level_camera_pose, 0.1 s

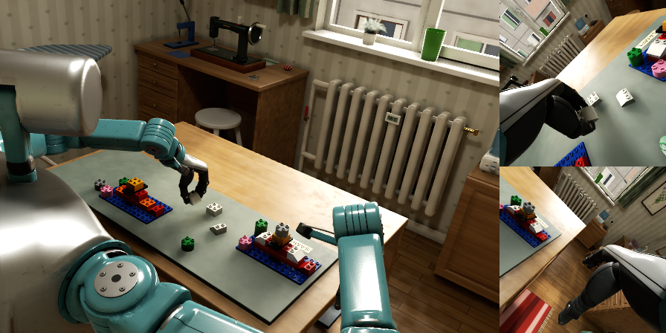R 250 588 676, 0 100 0, 61 0 79, 96, tips 15 -12 123, 21 106 124, 4 106 125. L -86 663 1064, 1 100 0, -62 1 -78, 26, tips 15 -27 124, 21 -67 125, 4 -68 125. Camera 750, 4 47 88, 100 -9 0
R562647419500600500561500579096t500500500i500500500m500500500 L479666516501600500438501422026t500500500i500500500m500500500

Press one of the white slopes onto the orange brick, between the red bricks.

L466665519500600500439500421011t503475492i499518494m500509497
